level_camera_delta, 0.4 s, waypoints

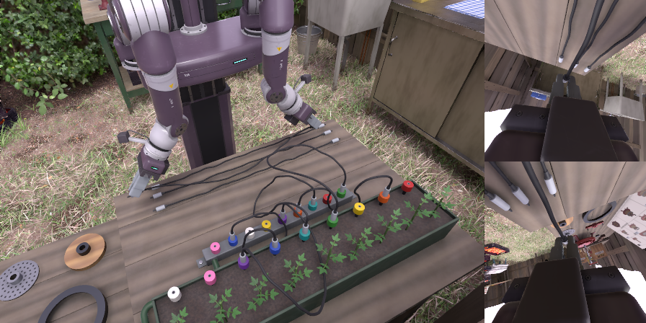R -334 603 513, -57 73 -37, 37 -17 -91, 11. L 200 604 771, 63 75 23, -47 13 87, 11. Base. Camera 706, -5 70 71, 100 6 0

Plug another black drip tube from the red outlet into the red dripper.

R537385501477511469489 L491389471463493505489 B500500500
